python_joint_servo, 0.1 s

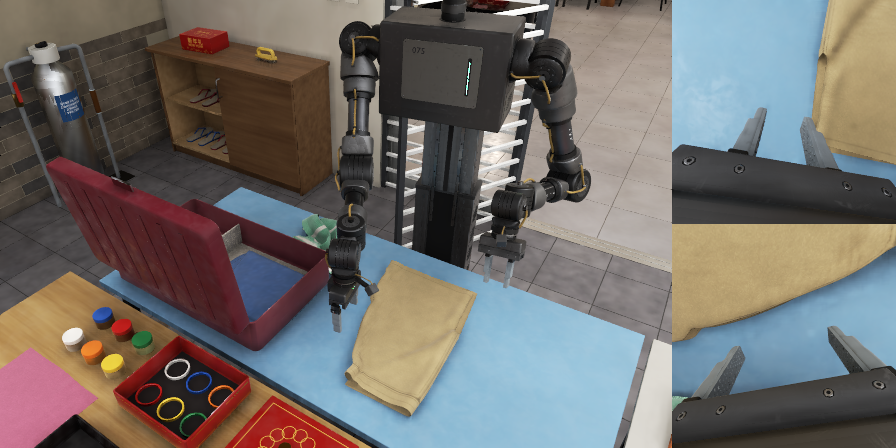R joints 31 -11 -17 52 8 -85 -80, 578 -85 56, 0 0 -100, 100 3 0, 103. L joints -13 20 -22 126 19 -88 0, 367 265 129, 37 6 -93, -15 -98 -12, 43. Torso joints 935. Base. Camera 1520 370 1104, -73 -37 -58, -43 90 -3
right.servo_j([0.547, -0.193, -0.292, 0.913, 0.142, -1.490, -1.398])
right.gripper.move(0.103)
left.servo_j([-0.230, 0.350, -0.392, 2.203, 0.332, -1.544, 0.002])
left.gripper.move(0.043)
torso.move(0.935)
base.move(0.000, 0.000, 0.000)

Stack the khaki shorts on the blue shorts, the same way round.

right.servo_j([0.565, -0.205, -0.295, 0.875, 0.138, -1.472, -1.394])
left.servo_j([-0.237, 0.355, -0.387, 2.206, 0.351, -1.541, -0.011])
base.move(-0.001, 0.000, -0.005)
